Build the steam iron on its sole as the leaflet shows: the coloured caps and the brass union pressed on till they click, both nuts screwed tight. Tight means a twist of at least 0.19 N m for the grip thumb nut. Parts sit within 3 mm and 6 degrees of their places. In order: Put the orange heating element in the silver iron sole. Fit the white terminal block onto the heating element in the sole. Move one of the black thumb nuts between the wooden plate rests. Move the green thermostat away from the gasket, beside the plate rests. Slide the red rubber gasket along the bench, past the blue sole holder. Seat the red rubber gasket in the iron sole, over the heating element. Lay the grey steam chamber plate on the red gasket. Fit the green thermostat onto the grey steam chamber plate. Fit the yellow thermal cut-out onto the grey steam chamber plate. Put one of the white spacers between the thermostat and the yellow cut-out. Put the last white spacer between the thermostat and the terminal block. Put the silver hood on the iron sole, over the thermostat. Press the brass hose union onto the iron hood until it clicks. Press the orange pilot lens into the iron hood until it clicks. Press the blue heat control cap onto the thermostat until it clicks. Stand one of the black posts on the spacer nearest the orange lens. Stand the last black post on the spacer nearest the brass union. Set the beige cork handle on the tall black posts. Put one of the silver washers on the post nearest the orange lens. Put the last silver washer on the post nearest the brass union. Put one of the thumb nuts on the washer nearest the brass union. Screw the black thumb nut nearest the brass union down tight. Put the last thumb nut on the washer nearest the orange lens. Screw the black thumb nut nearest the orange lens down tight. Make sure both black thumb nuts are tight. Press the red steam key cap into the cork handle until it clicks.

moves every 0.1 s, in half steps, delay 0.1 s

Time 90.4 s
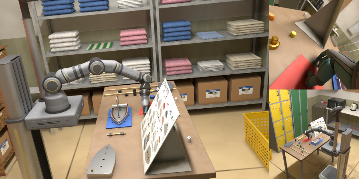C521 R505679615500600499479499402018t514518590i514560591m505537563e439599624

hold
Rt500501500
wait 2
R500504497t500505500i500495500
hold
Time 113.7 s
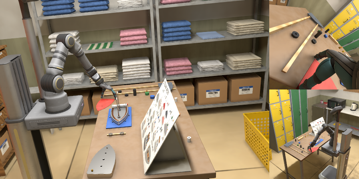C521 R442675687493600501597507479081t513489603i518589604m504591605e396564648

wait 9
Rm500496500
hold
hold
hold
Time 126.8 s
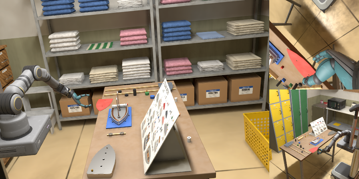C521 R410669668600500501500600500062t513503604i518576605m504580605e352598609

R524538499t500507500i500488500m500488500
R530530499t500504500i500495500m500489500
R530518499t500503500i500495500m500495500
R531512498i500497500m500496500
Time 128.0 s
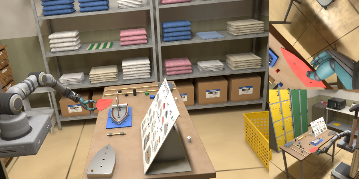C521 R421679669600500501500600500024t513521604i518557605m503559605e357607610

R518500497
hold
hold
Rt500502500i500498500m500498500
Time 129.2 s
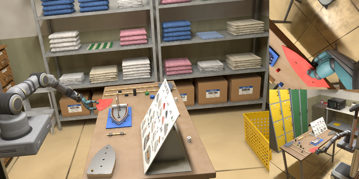C521 R424679669600500501500600500010t513527604i518550605m503549605e358608609

Ri500495500m500495500
Rt500504500i500495500m500495500
Rt500504500i500495500
Rt500502500m500499500
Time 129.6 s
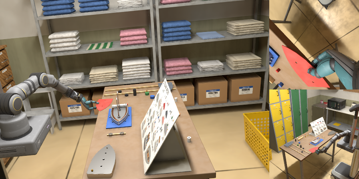C521 R424679669600500501500600500001t513530604i518545606m503543606e358608609

R501498498t501511496i499493497m500496497
Rt502522490i498486493m501491495
Rt504530483i498481489m501488493
hold
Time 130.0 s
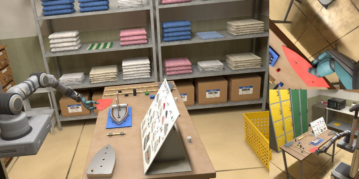C521 R424679669600500501500600500000t513533604i519542605m504542605e358608609

Rt503529483m500488493
Rt503529484i497481489
R501486498t504529484i498481489
R503462497
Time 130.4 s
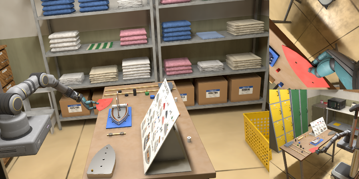C521 R424679669600500501500600500000t513533604i518542605m504542605e358608609

R512434486500498500500
R527410468
R544396451500496500500
R556390437500496500500
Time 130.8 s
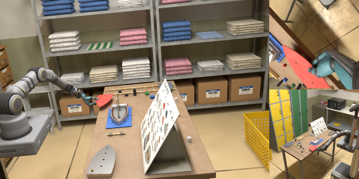C521 R426671667600500502500600500000t513533604i518542605m504542605e359600608

R562388430500496500500
R565388427500496500500
R566390422500496500500
R566396417500494500500
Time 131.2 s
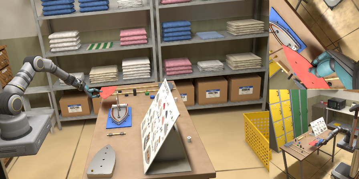C521 R435653657600500505500600500000t513533604i518542605m504542605e361582600

R562406406500494500500
R559422390500494500500
R551442378
R546462366500496500500
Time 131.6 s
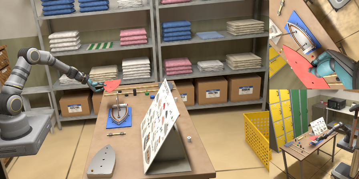C521 R445638644600500509500600500000t513533604i518542605m504542605e362568588

R540480363500494500500
R536490362
R526504383500496500500
R517516415
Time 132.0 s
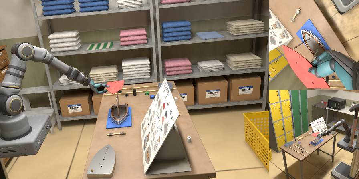C521 R452633623599499512501600500000t513533604i518542605m504542605e360559577

R510522448
R506516474499500502500
hold
hold
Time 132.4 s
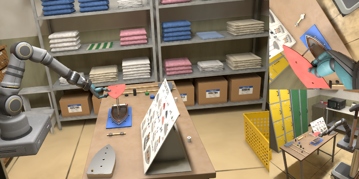C521 R454636612599500513500600500000t513533604i518542605m504542605e361558573

hold
hold
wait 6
R500510497499500504500
R498522499496500507500
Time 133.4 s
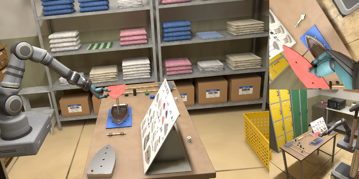C521 R454636612599500513500600499000t513533604i518542605m504542605e361558574

R500526500494500508500
R501526498
R501522498497500503500
R500520497
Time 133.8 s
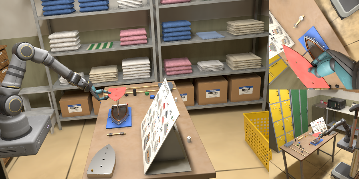C521 R454639612599504513497600497000t513533604i518542605m504542605e362559575

R500518497
R500518497
hold
hold
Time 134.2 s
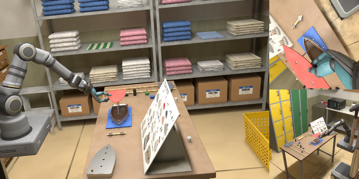C521 R454643612599505513496600496000t513533604i518542605m504542605e363560577

R501502498
hold
hold
Rt503523489i499486493m500490495
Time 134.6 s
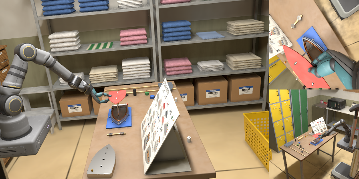C521 R454644612599505513496600496000t513533604i518542605m504542605e363561577

Rt501508497i500495498m500497498
Rt500499500i501500500m501501500
Rt500499500i501501500m502502500
Rt500499500i500501500m501502500
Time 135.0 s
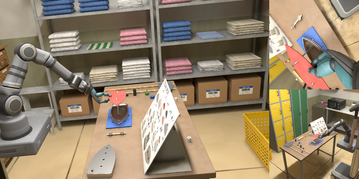C521 R454644612599505513496600496000t513531604i518544605m504543605e363561577

Rt500499500i500502500m500502500
Rt500496500i500506500m500507500
Rt499495500i500508499m500507500
Rt499497500i500506500m499505500
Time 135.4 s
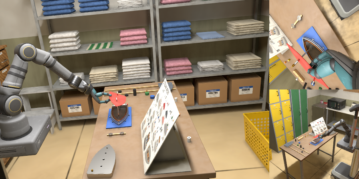C521 R454644612599505513496600496007t513528604i518548605m504548605e363561577

Rt499500500i500502500
R503500497t500501500
R507510498500500503500
R514520499499500507500
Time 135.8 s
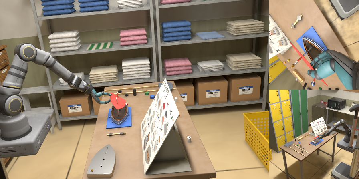C521 R454644612599505513496600496013t513527604i518552605m504552605e363561577

R514534499500500516500i499499500
R513544498499500526500
R506550500500500534500
R503552500500500537500
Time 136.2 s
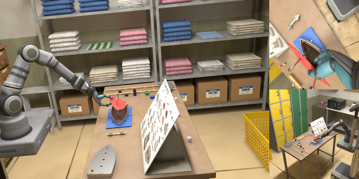C521 R456650612598514512487599496012t513527604i517552605m503552605e366562578

R500552500501500533500
R501548498501500527500
R501544498500500518500
R500540497500500513500t500502500
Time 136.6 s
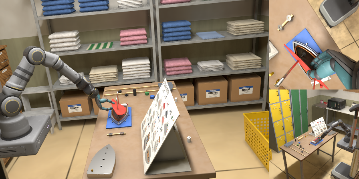C521 R456658612595530512470595496016t513523605i517552605m503551605e374565575

R493536496t500507499
R490534497t500513499
R485530495t501520498
R480524496t501527497
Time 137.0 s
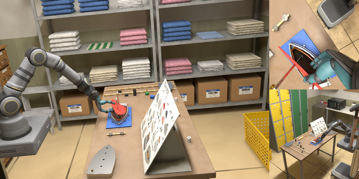C521 R455661612594533512467594496030t512509606i517551605m503551605e376567575

R468516494t502533496
R454502492t502539494
R444470492t503544492
R444434492t503546490
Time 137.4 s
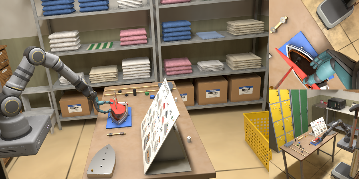C521 R451661611593534512466594496032t512507606i517551605m503551605e374565575

R451402493t504543487
R457384492t505534487
R465392491t503519490
R477414493t500492504
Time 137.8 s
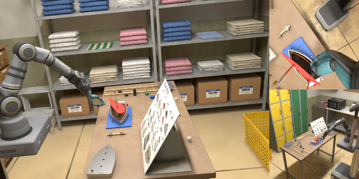C521 R444649611593534512466594496000t514546598i517552606m503552605e366558568

R488446495t499481507
Rt499480507
Rt499486504
hold
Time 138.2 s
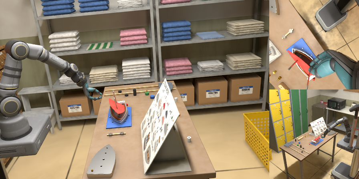C521 R441638610593534512466594496007t513532603i517552605m503552605e361554562

hold
hold
R506510502498500506500t500494500i501505500m500505500
R512520505495502515500t500492500i501507500m500507500
R518530507492502522500
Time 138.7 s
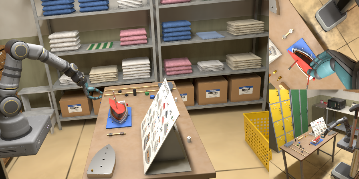C521 R441638610593535512466594495013t513526604i517552605m503552605e361554562

R522536508492504525500i500503500
R523538509491504526500t500499500
R523538509492504525500
R523534507493502520500
